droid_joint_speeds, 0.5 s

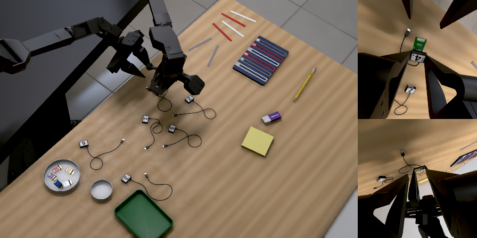R joints 73 56 48 -50 61 97, 380 103 70, 74 13 -66, 0 98 19, 31. L joints 43 57 41 2 100 44, 435 114 41, -25 19 -95, 0 98 20, 24. Camera 875 -709 1279, -22 50 -84, 86 51 7

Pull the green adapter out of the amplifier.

[-0.05, 0.18, -0.21, -0.06, 0.00, -0.09, 0.53, 0.00, 0.00, 0.00, 0.00, 0.00, 0.00, 0.79]
